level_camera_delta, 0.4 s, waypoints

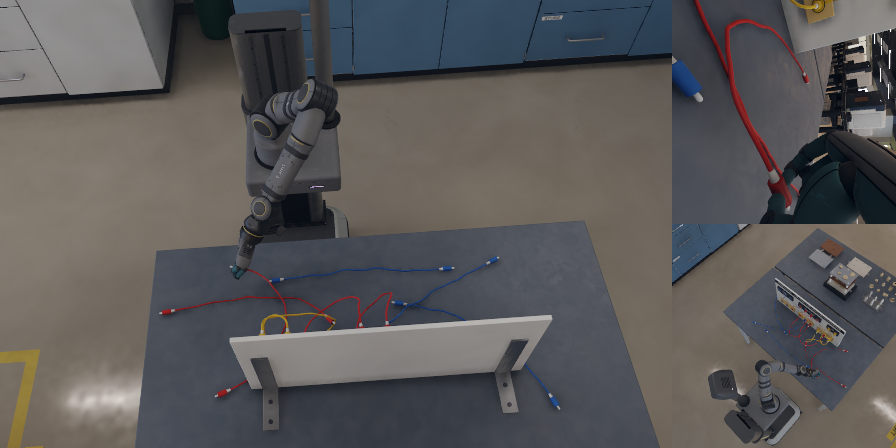R -335 1520 833, -51 85 8, -15 0 -99, 3, tips 15 28 90, 16 49 92, 5 37 53. Base. Camera 1574, -3 84 54, 100 3 0

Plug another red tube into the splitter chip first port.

R417516523500443500497t502514492i502486491m500500500 B500500500
